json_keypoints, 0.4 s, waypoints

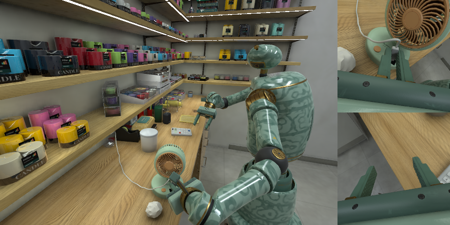R 413 198 118, 9 76 -65, 99 -12 1, 70. L 327 669 78, 72 -56 -41, -49 -83 26, 11. Camera 102 1086 526, 49 -80 -34, -85 -52 1
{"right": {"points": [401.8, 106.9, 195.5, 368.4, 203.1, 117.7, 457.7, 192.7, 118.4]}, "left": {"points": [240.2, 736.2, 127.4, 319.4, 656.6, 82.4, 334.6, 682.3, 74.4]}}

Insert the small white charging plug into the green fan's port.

{"right": {"points": [401.8, 106.8, 195.5, 368.4, 203.1, 117.7, 457.7, 192.6, 118.4]}, "left": {"points": [227.7, 705.5, 97.9, 302.2, 617.4, 63.5, 316.2, 632.1, 62.0]}}
